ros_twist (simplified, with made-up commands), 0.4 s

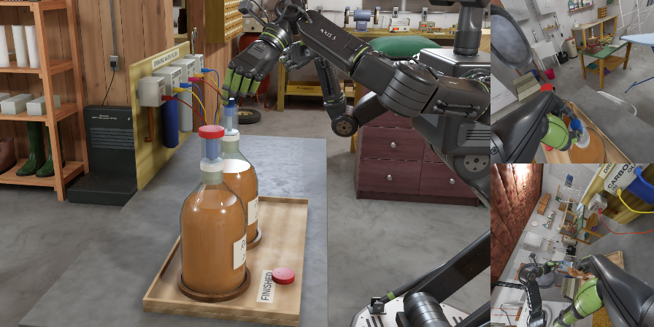R 444 -86 411, -15 98 16, 93 19 -32, 96, tips 15 -12 123, 21 106 124, 4 106 125, -13 107 122, -28 104 102. L 639 300 349, 36 -16 -92, -46 -89 -3, 9, tips 15 -29 124, 16 -61 126, 7 -46 62, -10 -42 56, -22 -42 51. Camera 600 1366 585, 0 -94 -34, -100 -1 1

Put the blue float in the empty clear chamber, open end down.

right_twist: {linear: {x: 0.000, y: 0.000, z: 0.000}, angular: {x: 0.00, y: 0.00, z: 0.00}}
right_gripper: {position: 0.096}
right_thumb: {thumb_x: 0.000, thumb_y: 0.000, thumb_z: 0.000}
right_index: {index_x: 0.000, index_y: 0.000, index_z: 0.000}
right_middle: {middle_x: 0.000, middle_y: 0.000, middle_z: 0.000}
right_ring: {ring_x: 0.000, ring_y: 0.000, ring_z: 0.000}
right_little: {little_x: 0.000, little_y: 0.000, little_z: 0.000}
left_twist: {linear: {x: 0.000, y: 0.000, z: 0.000}, angular: {x: 0.00, y: 0.00, z: 0.00}}
left_gripper: {position: 0.014}
left_thumb: {thumb_x: -0.001, thumb_y: 0.040, thumb_z: 0.008}
left_index: {index_x: -0.004, index_y: -0.040, index_z: 0.009}
left_middle: {middle_x: 0.000, middle_y: 0.000, middle_z: 0.000}
left_ring: {ring_x: 0.000, ring_y: 0.000, ring_z: 0.000}
left_little: {little_x: 0.000, little_y: 0.000, little_z: 0.000}
